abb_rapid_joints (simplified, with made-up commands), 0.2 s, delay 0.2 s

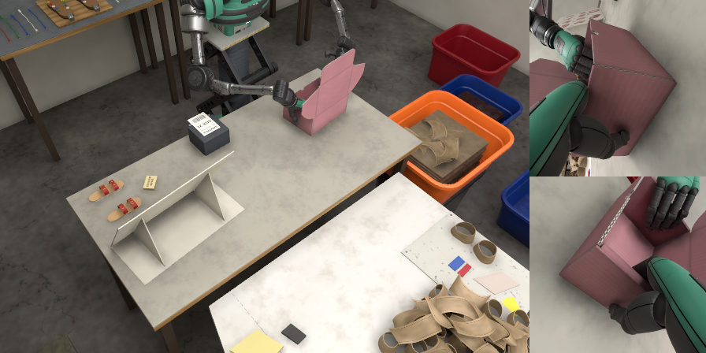R joints 35 28 -31 89 65 -80 -66, 497 -122 32, 14 -6 -99, 0 100 -6, 4, tips 14 44 122, 21 63 124, 4 64 124, -12 64 121, -27 67 109. L joints 37 50 -54 100 93 -35 -88, 501 97 40, 54 -21 -82, 12 98 -18, 8, tips 16 -39 124, 21 -66 124, 5 -58 127, -12 -61 121, -27 -65 109. Torso joints 286. Base. Camera 1417 -1198 1341, -47 45 -76, 69 72 1
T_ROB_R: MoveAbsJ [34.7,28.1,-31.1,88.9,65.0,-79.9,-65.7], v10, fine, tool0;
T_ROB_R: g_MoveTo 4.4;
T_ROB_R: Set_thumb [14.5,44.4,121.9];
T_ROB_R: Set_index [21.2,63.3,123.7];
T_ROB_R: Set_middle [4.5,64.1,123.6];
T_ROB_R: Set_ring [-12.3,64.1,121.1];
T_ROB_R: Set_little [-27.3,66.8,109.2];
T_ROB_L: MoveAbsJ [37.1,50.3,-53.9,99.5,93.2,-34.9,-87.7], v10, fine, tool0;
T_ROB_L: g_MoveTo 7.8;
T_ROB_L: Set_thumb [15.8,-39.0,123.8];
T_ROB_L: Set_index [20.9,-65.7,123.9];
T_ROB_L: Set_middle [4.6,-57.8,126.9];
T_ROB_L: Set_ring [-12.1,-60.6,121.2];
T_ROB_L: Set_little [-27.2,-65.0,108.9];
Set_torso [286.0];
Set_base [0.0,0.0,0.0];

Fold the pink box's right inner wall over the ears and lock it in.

T_ROB_R: MoveAbsJ [29.2,28.7,-26.6,88.5,71.3,-73.1,-75.6], v150, fine, tool0;
T_ROB_R: g_MoveTo 0.0;
T_ROB_R: Set_thumb [17.6,57.1,117.7];
T_ROB_R: Set_index [20.8,61.6,123.7];
T_ROB_R: Set_middle [4.4,64.1,123.6];
T_ROB_R: Set_ring [-12.3,62.4,120.3];
T_ROB_R: Set_little [-27.3,68.0,109.2];
T_ROB_L: MoveAbsJ [36.1,49.6,-54.2,98.6,93.1,-33.5,-90.2], v40, fine, tool0;
T_ROB_L: g_MoveTo 0.0;
T_ROB_L: Set_thumb [17.5,-57.6,116.2];
T_ROB_L: Set_index [20.9,-65.4,123.9];
T_ROB_L: Set_middle [4.8,-47.3,122.5];
T_ROB_L: Set_ring [-12.0,-60.0,120.9];
T_ROB_L: Set_little [-27.3,-65.3,108.9];
